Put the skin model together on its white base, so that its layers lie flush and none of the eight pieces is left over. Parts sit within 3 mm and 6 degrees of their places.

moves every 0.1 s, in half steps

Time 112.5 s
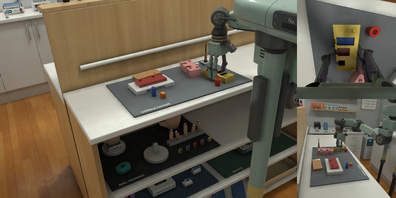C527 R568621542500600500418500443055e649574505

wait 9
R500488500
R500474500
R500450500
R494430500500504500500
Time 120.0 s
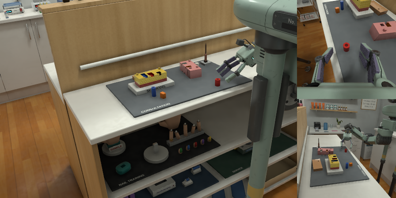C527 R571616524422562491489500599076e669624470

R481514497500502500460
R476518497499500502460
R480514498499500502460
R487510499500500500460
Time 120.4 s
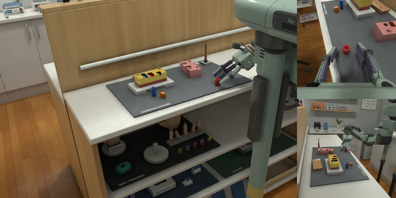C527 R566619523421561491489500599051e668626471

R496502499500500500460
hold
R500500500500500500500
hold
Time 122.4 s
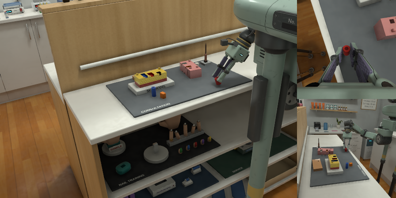C527 R565617523448585494489500599020e669604482

R489496501507500437500
R489500501507500434500
R489504498508500433500
R489506498508500433500
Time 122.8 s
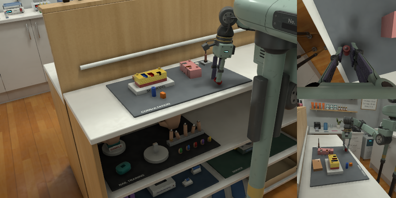C527 R562617523493600499489500599020e656574499

R489508498508500433500
R490508499507500437500
R492508501508500443500
R493508499504500453500
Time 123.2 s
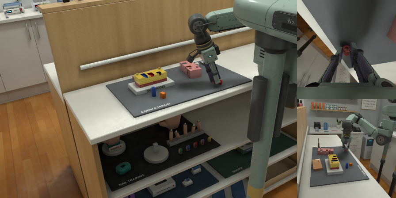C527 R560619523535593504489500599020e631554510

R496508499505500464500
R497506500504500477500
R498506499502500486500
hold
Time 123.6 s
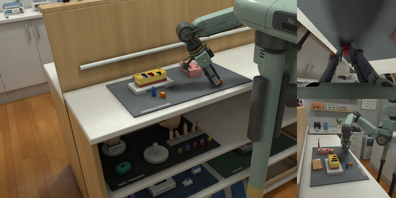C527 R560620523550587506489500599020e619550514

hold
hold
R500500500500500500513
hold
hold
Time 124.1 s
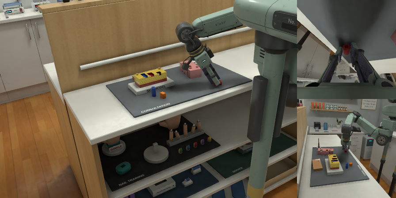C527 R560620523550587505490500599026e618550514

hold
hold
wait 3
R500496500499496502540
R500492500500490503540
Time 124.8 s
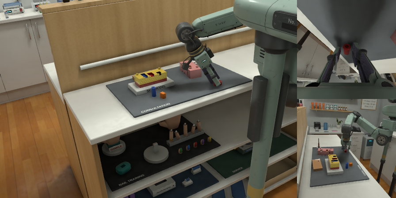C527 R560620523549587506489500599035e619550514

R501488498499480507540
R501488498498468511540
R503490497495454514535
R505488497493442517500
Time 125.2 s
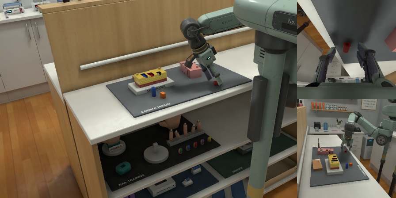C527 R560617522541590514467500594066e625551512

R507488498489434519500
R506486500486430519500
R506486500483426517500
R506488502481426515500e562546475
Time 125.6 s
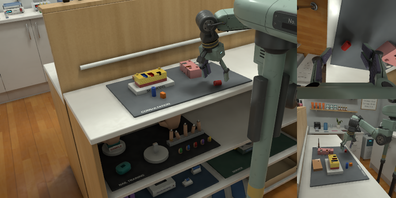C527 R561614522519596520427500568084e640561508

R507488504478424513500e555534471
R507488504478426510500e542522473
R506496505478430507500e530518481
R505504507480436504500e517528496
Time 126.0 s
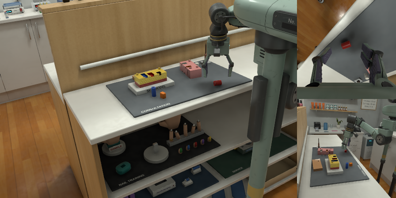C527 R563612523503599511402500522084e649567503

R503508505483446501500e507524504
R500508503486458501500e500494497
R500510500490474499500e500484494
R500510500496486499500
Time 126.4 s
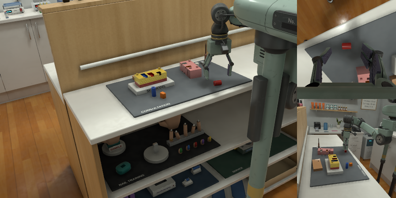C527 R563614523500600501400500491084e650568503

R500508500
R500502500500498500500
hold
hold
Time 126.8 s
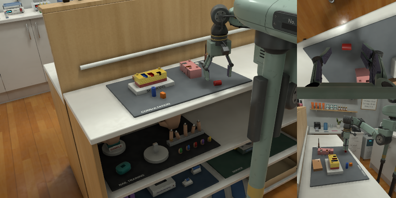C527 R563615523500600500401500488084e650569503

R500510500500500500460
R498518499500500500460
R500522497500500500460
R500520500501500498460
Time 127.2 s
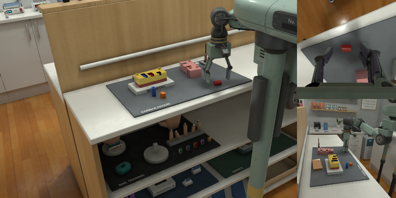C527 R563617523500600500401500488077e650570503

R500512500500500500460
R500504500502500501460
hold
R500500500500500500500
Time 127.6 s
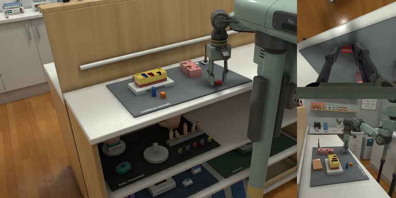C527 R563620523500600501401500488038e651571503

hold
hold
hold
R500490500500502500492
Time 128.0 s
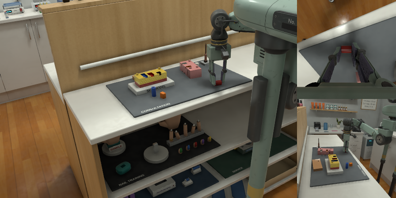C527 R563620523500600500401500488029e650571503

R497478500500504500500
R490458502500512500500
R477442501500522500500
R451430505500534500504
